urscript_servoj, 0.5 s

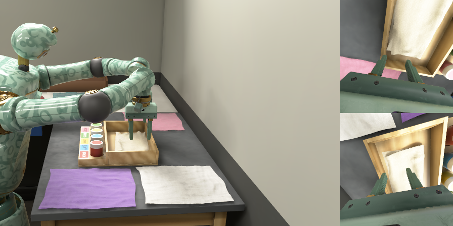R joints 126 30 -93 91 -116 115 -66, 592 -134 75, 1 0 -100, -100 0 -1, 53. L joints 121 18 -86 82 -124 121 113, 602 62 74, 1 0 -100, -100 0 -1, 51. Torso joints 113. Base. Camera 417 -1481 585, 19 94 -29, 98 -18 6
servoj([2.1968, 0.5243, -1.6182, 1.5946, -2.0265, 2.0078, -1.1606]) # right
rq_move(133) # right
servoj([2.1048, 0.3081, -1.4951, 1.4249, -2.1669, 2.1118, 1.9766]) # left
rq_move(136) # left
set_torso([0.113])
set_base([0.000, 0.000, 0.0000])

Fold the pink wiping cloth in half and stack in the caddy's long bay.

servoj([2.2371, 0.4589, -1.6085, 1.5425, -2.0071, 2.0452, -1.1630]) # right
servoj([2.1562, 0.3588, -1.4970, 1.4522, -2.1446, 2.1527, 1.9364]) # left
set_base([0.000, 0.000, 0.0002])
